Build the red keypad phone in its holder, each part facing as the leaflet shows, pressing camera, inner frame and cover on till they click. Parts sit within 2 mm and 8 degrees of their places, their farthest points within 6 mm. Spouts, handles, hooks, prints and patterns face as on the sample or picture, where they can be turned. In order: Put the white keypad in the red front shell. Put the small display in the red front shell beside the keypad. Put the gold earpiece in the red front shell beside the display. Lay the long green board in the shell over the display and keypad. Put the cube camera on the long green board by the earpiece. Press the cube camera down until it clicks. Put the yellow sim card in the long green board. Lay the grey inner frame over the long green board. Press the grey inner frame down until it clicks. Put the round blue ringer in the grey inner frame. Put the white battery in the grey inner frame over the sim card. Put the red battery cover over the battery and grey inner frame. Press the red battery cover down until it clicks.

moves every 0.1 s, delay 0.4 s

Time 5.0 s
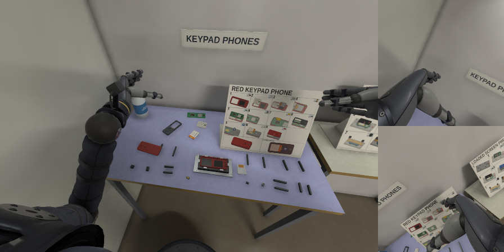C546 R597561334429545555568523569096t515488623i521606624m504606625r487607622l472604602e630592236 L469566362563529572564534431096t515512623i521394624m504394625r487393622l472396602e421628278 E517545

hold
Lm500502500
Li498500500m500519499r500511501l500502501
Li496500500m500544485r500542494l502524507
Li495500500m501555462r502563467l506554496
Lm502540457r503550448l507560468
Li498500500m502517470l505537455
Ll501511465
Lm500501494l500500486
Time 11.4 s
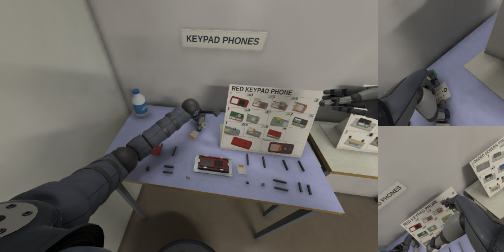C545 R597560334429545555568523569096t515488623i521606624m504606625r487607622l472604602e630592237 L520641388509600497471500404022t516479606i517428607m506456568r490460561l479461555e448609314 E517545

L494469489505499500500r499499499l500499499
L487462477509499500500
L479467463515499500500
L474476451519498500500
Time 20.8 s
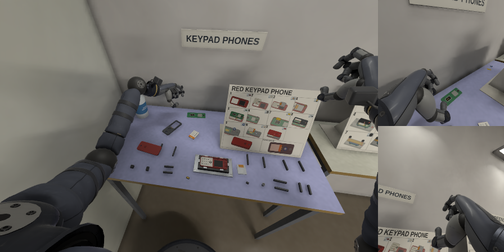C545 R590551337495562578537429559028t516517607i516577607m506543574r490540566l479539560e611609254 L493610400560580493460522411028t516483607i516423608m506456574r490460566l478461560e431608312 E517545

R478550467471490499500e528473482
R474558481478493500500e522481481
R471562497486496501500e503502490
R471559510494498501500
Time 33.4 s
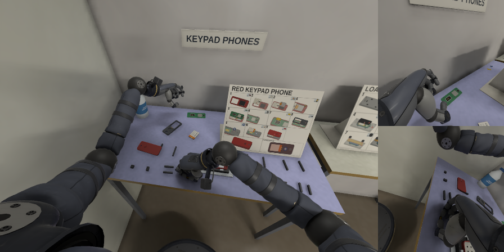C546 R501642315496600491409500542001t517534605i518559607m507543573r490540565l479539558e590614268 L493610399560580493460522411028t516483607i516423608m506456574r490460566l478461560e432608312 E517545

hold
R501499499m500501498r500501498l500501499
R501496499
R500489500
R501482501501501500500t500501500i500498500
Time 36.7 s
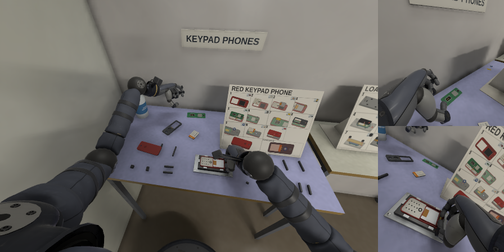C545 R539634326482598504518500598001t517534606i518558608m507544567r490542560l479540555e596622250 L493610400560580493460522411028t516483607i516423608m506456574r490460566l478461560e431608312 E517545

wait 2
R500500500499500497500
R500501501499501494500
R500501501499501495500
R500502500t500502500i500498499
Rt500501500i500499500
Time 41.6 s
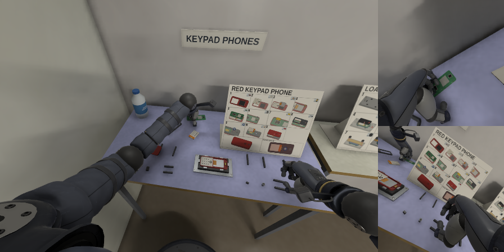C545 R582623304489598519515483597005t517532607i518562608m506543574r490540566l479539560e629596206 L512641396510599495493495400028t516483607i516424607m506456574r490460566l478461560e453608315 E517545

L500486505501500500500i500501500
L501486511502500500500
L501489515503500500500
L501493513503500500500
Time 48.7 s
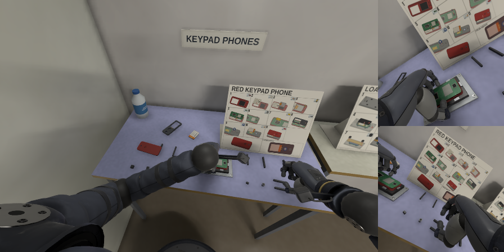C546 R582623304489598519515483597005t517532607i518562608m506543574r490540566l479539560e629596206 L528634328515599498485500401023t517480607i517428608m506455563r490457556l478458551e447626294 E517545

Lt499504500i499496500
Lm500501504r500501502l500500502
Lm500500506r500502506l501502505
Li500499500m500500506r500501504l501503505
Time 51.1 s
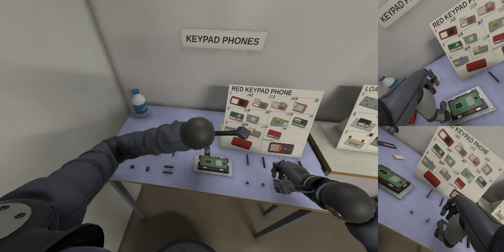C546 R577628306490599508514493599005t517532607i518562608m506543574r490540566l479539560e625604214 L518607333513599508495508400028t516483607i516423608m506456574r490460566l478461559e442601319 E517545

R497503502499500500500 L483480509504495501500e484471500
Re501501503 L490488505502497500500e491483499
L496494502501499500500e496492499
L499497501
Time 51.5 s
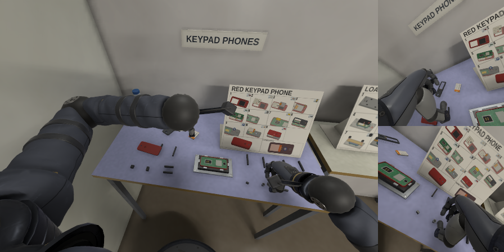C545 R573632307490600502514499599005t517532607i518562608m506543574r490540566l479539560e622609220 L504590341508598520508520402028t516483607i516423608m506456574r490460566l478461559e428570329 E517545

hold
hold
R500505500
R500510499
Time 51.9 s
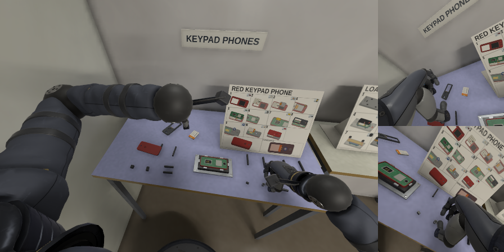C546 R572632307490600502514500599005t517532607i518562608m506543574r490540566l479539560e621609221 L500585343507597524512523403028t516483607i516423608m506456574r490460566l478461559e423561329 E517545

R500513499
R500514499
R500511500
R500507500
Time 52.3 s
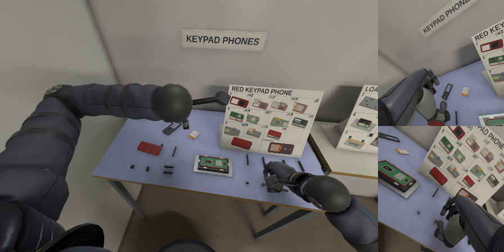C546 R572633307490600502514500599005t517532607i518562608m506543574r490540566l479539560e621609221 L500585343507597524512523403028t516483607i516423608m506456574r490460566l478461559e423561328 E517545

hold
hold
Rt500504500i500495500
Rt500505500
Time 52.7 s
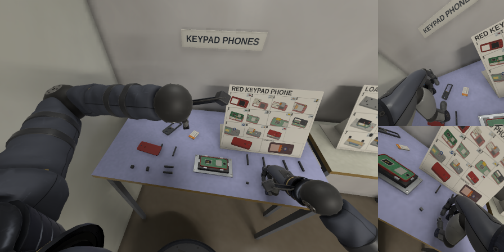C546 R572639307490600502514500599005t517532607i518562608m506543574r490540566l479539560e621610218 L500585343507597524512523403028t516483607i516423608m506456574r490460566l478461559e423561329 E517545

Ri501494500
Ri501494500
Rt500497499i500499499
Rt500499498i500498498m500500499r500500499l500500499
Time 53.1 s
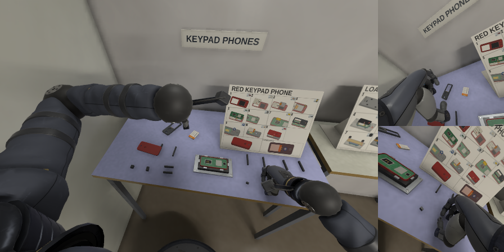C546 R572639307490600502514500599002t517534607i518559609m506543574r490540566l479539560e620610218 L500585343507597524512523403028t516483607i516423608m506456574r490460566l478461559e423561329 E517545

Rt500501498m500500497r500500497l501500497
Ri501497499
Rt501503500m500500497r500500497l501500497
Ri501497499m500500497r500500497l500500498
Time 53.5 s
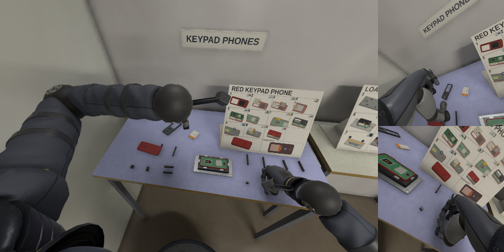C546 R572639307490600502514500599000t517535607i519556608m506543574r490540566l479539560e620610218 L500585343507597524512523403028t516483607i516423608m506456574r490460566l478461559e423561329 E517545

Ri500497498m500500497l500500498
Rt500503499i500496498m500500497r500501498l500501498
R500497500r500501498
R500494500m500501498
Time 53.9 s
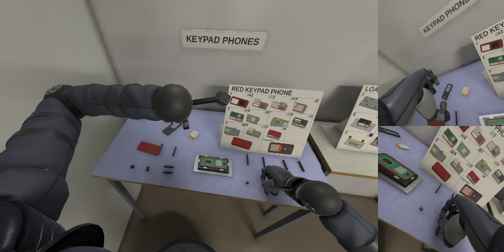C546 R572639307490600502514500599000t518535606i519555608m506543571r490540563l479539556e620610218 L500585343507597524512523403028t516483607i516423608m506456574r490460566l478461559e423561329 E517545

R500489500
R498484502
R487476507
R475472514
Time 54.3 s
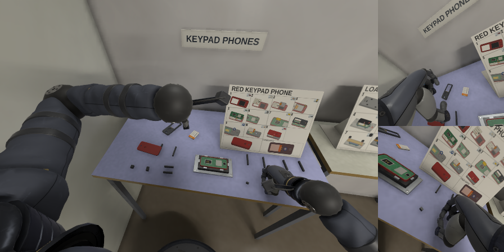C546 R572638307490600502514500599000t518535606i519555608m506544567r490541560l479540554e620610218 L500585343507597524512523403028t516483607i516423608m506456574r490460566l478461559e423561329 E517545

R462479522
R452489528499500499500
R449497529
R451502528
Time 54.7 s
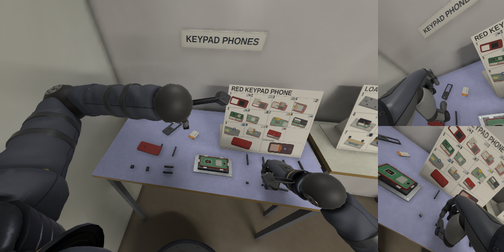C545 R569630309490599502514500599000t518535606i519555608m506545566r490541560l479540554e620610224 L500585343507597524512523403028t516483607i516423608m506456574r490460566l478461559e423561329 E517545

R461510522
R473516515
R486517507
R496513502
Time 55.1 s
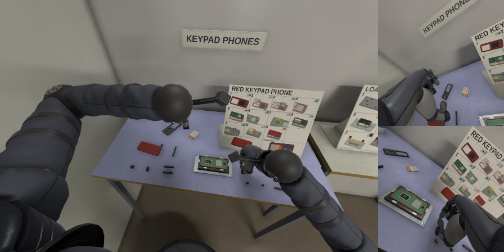C546 R549626321491600501514501599000t518535606i519555608m506545566r490541560l479540554e605617247 L500585343507597524512523403028t516483607i516423608m506456574r490460566l478461559e423561328 E517545

R500507500
hold
hold
hold
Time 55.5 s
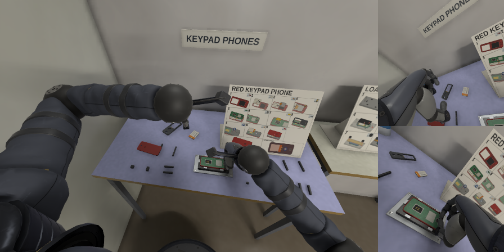C546 R539632326491600501514501599000t518535606i519555608m506545566r490541560l479540554e595620255 L500585343507597524512523403028t516483607i516423608m506456574r490460566l478461559e423561328 E517545

R501501500501501502500
R501501500501501503500
R501501500501500503500
hold
R500501500500500501500
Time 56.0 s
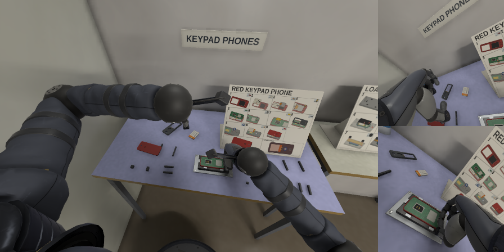C546 R539633327491600501514500599000t518535606i519555608m506545566r490541560l479540554e595621254 L500585343507597524512523403028t516483607i516423608m506456574r490460566l478461559e423561329 E517545

hold
R500500500
hold
hold
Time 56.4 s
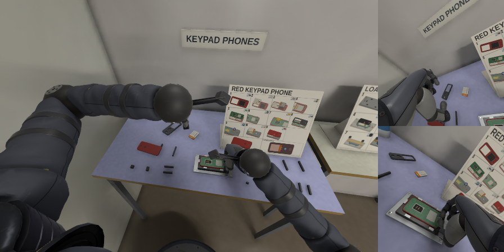C546 R539634327487599502515500599000t518535606i519555608m506545566r490541560l479540554e595621252 L500585343507597524512523403028t516483607i516423608m506456574r490460566l478461559e423561329 E517545

R500501500500500499500
R500502500499500498500t500502499i501497499r500501499
Rt500501500i500499500
Rt500499500i500501500r500499500
Rt500498500i499502500r500499501
R500500500t500496501i499504500
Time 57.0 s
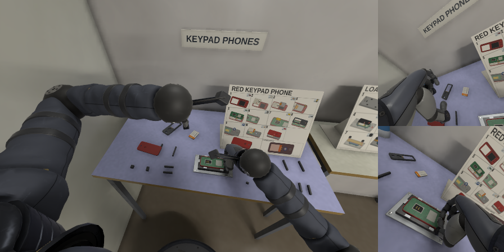C546 R539634327487599502515500599000t518535606i519555608m506545566r490541560l479540554e595621252 L500585343507597524512523403028t516483607i516423608m506456574r490460566l478461559e423561329 E517545

Rt500496500i499505500
Rt500499499i500505499m500499503r500500502l500500502
Rt500501499i500503499m500499504r500500504l500498503
Rt500501500m500499504r500500504
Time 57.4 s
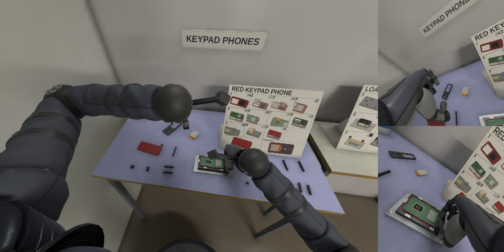C546 R539634327489599501515500599001t518534607i519556608m506545566r490540560l479540554e595621253 L500585343507597524512523403028t516483607i516423608m506456574r490460566l478461559e423561329 E517545

R500495500m500500505l501499503
R500490500m500500502r500500502
R500486500m500500502r500500502
R500486500m500500502l500501501e502494509
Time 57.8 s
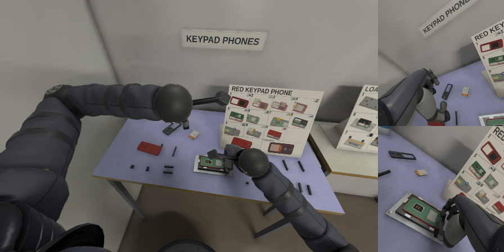C546 R539634327489599501515500599005t518532606i518561608m506544569r490540562l478540556e595621253 L500585343507597524512523403028t516483607i516423608m506456574r490460566l478461559e423561329 E517545

R500491500
hold
hold
hold
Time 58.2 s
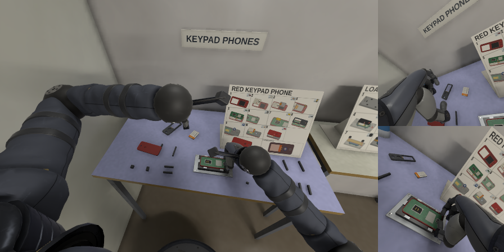C546 R539631327489599501515500599005t518532607i518562608m506543572r490540565l479539559e595620255 L500585343507597524512523403028t516483607i516423608m506456574r490460566l478461559e423561329 E517545

R500505500500500495500t500505500i500495500
R500511499499500491500
R499512500499500492500i501495500
R499510500499500495500i501495500
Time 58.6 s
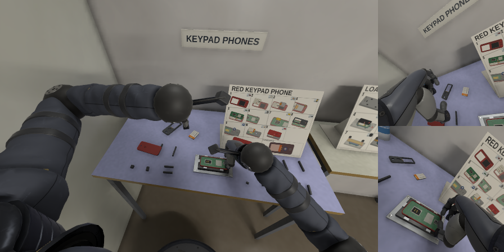C546 R539628327489599501515500599005t518532607i518562608m506543574r490540566l479539559e595619256 L500585343507597524512523403028t516483607i516423608m506456574r490460566l478461559e423561329 E517545

R500508500i501495500
R501509499500500499500t500501500i500495500
R501509499t500502500i499500500
R500511499
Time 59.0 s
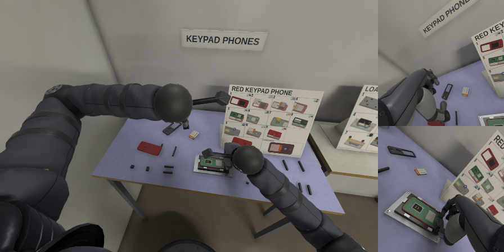C546 R539632327499600500515500599000t518537607i519557608m506543574r490540566l479539559e594619257 L500585343507597524512523403028t516483607i516423608m506456574r490460566l478461559e423561328 E517545

R500513500t500501502
R501515500
R501516499
R501516499
